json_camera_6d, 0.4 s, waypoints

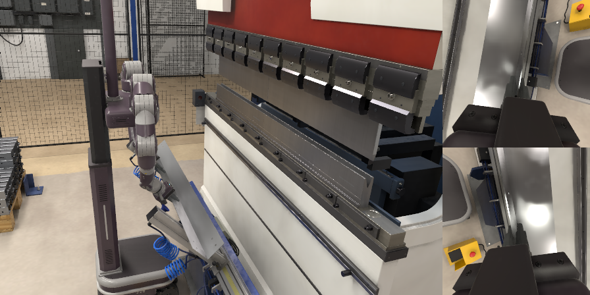R -234 269 1856, 51 50 70, 71 -70 -2, 6. L -347 148 2149, 70 71 4, -71 70 2, 6. Camera 1649, 4 -93 -37
{"right": {"position": [-0.234, 0.269, 1.856], "rotation": [-0.488, -0.508, 0.710, 0.710, -0.704, -0.016], "gripper": 0.006}, "left": {"position": [-0.347, 0.148, 2.149], "rotation": [0.015, 0.045, -0.999, -0.711, 0.703, 0.021], "gripper": 0.006}}

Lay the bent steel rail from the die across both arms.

{"right": {"position": [-0.235, 0.280, 1.859], "rotation": [-0.488, -0.502, 0.714, 0.705, -0.709, -0.017], "gripper": 0.001}, "left": {"position": [-0.346, 0.155, 2.154], "rotation": [0.021, 0.056, -0.998, -0.705, 0.709, 0.025], "gripper": 0.001}}
